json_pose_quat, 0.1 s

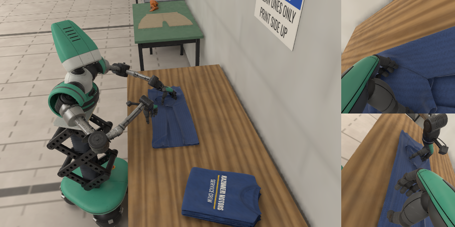R 457 -53 917, -1 0 -100, -2 100 0, 46, tips 15 16 124, 21 77 125, 4 78 126, -13 78 122, -28 80 109. L 541 290 819, 1 1 -100, -76 -65 -1, 94, tips 15 8 124, 21 -102 125, 4 -101 125, -13 -96 122, -27 -94 108. Base. Camera 767 -1465 2019, -10 80 -60, 99 10 -3
{"right": {"position": [0.457, -0.053, 0.917], "rotation": [0.003, 0.012, -1.000, 0.002], "gripper": 0.046, "thumb": [0.015, 0.016, 0.124], "index": [0.021, 0.077, 0.125], "middle": [0.004, 0.078, 0.126], "ring": [-0.013, 0.078, 0.122], "little": [-0.028, 0.080, 0.109]}, "left": {"position": [0.541, 0.290, 0.819], "rotation": [0.004, -0.907, 0.421, -0.002], "gripper": 0.094, "thumb": [0.015, 0.008, 0.124], "index": [0.021, -0.102, 0.125], "middle": [0.004, -0.101, 0.125], "ring": [-0.013, -0.096, 0.122], "little": [-0.027, -0.094, 0.108]}, "base": [0.000, 0.000, 0.000]}

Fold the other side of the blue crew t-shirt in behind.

{"right": {"position": [0.457, -0.052, 0.917], "middle": [0.004, 0.077, 0.126]}, "left": {"position": [0.539, 0.288, 0.818], "rotation": [0.002, -0.907, 0.421, -0.001], "gripper": 0.095, "thumb": [0.015, 0.013, 0.123], "index": [0.021, -0.105, 0.125], "middle": [0.004, -0.108, 0.125], "ring": [-0.013, -0.101, 0.122], "little": [-0.027, -0.101, 0.105]}}
